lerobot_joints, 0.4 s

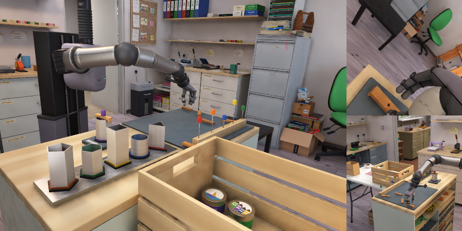R joints 101 5 70 77 -84 -38 16, 523 184 46, 0 0 -100, 54 84 0, 27, tips 13 20 104, 20 59 105, 5 59 105, -8 34 56. Torso joints 736. Base. Camera 810 -1016 340, -28 92 -28, 95 30 5
{"j1.pos": 101.2, "j2.pos": 4.8, "j3.pos": 69.8, "j4.pos": 76.6, "j5.pos": -84.0, "j6.pos": -38.3, "j7.pos": 16.3, "grip.pos": 34, "thumb_x.pos": 12.6, "thumb_y.pos": 19.5, "thumb_z.pos": 104.2, "index_x.pos": 20.0, "index_y.pos": 58.9, "index_z.pos": 105.2, "middle_x.pos": 5.5, "middle_y.pos": 59.5, "middle_z.pos": 105.2, "ring_x.pos": -8.3, "ring_y.pos": 33.6, "ring_z.pos": 55.7, "t1.pos": 736.0, "forward.pos": 0.0, "left.pos": 0.0, "turn_left.pos": 0.0}

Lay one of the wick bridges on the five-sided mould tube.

{"j1.pos": 99.7, "j2.pos": 4.1, "j3.pos": 68.0, "j4.pos": 76.1, "j5.pos": -85.3, "j6.pos": -36.0, "j7.pos": 17.1, "grip.pos": 31, "thumb_x.pos": 12.7, "thumb_y.pos": 21.4, "thumb_z.pos": 104.2, "index_x.pos": 20.0, "index_y.pos": 57.0, "index_z.pos": 105.2, "middle_x.pos": 5.5, "middle_y.pos": 57.5, "middle_z.pos": 105.2, "ring_x.pos": -9.1, "ring_y.pos": 33.6, "ring_z.pos": 55.2, "t1.pos": 736.0, "forward.pos": -0.1, "left.pos": -0.1, "turn_left.pos": 0.0}
